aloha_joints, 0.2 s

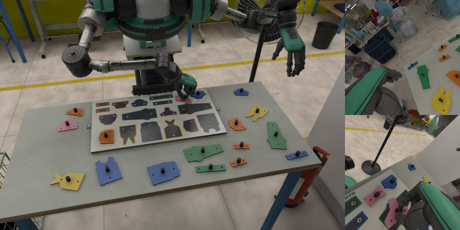R joints 77 26 -80 105 88 -63 -33, 381 87 64, 2 0 -100, -26 96 0, 2, tips 15 34 124, 16 58 125, 6 45 63, -10 42 56, -22 41 51. L joints 13 65 28 114 65 -91 15, 466 448 227, 0 -1 -100, -100 -8 1, 96, tips 15 12 123, 21 -106 124, 4 -106 125, -12 -107 122, -28 -104 102. Torso joints 198. Base. Camera 1261 -135 783, -72 14 -68, 19 98 0
[0.219, 1.128, 0.484, 1.992, 1.136, -1.581, 0.258, 1.00, 0.015, 0.012, 0.123, 0.021, -0.106, 0.124, 0.004, -0.106, 0.125, -0.012, -0.107, 0.122, -0.028, -0.104, 0.102, 1.339, 0.450, -1.389, 1.834, 1.530, -1.096, -0.575, 0.03, 0.015, 0.034, 0.124, 0.016, 0.058, 0.125, 0.006, 0.045, 0.063, -0.010, 0.042, 0.056, -0.022, 0.041, 0.051, 0.198, 0.000, 0.000, 0.000]

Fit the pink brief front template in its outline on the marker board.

[0.219, 1.129, 0.484, 1.992, 1.135, -1.581, 0.258, 1.00, 0.015, 0.012, 0.123, 0.021, -0.106, 0.124, 0.004, -0.106, 0.125, -0.012, -0.107, 0.122, -0.028, -0.104, 0.102, 1.328, 0.520, -1.334, 1.736, 1.752, -1.280, -1.032, 0.00, 0.016, 0.043, 0.121, 0.017, 0.049, 0.122, 0.006, 0.045, 0.063, -0.010, 0.044, 0.055, -0.021, 0.041, 0.051, 0.198, 0.000, 0.000, 0.000]
